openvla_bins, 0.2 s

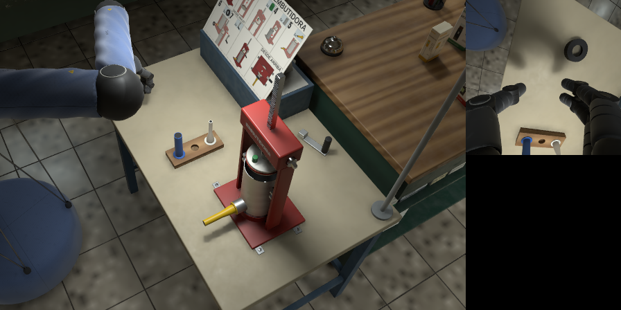R -337 -208 1709, 8 51 86, 67 -66 33, 65, tips 0 -45 176, 15 43 178, -15 43 178. Base. Camera 1387, 5 -58 -81

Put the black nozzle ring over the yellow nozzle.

128 93 152 119 104 117 110 128 128 128 128 128 128 128 128 128 128 128 128
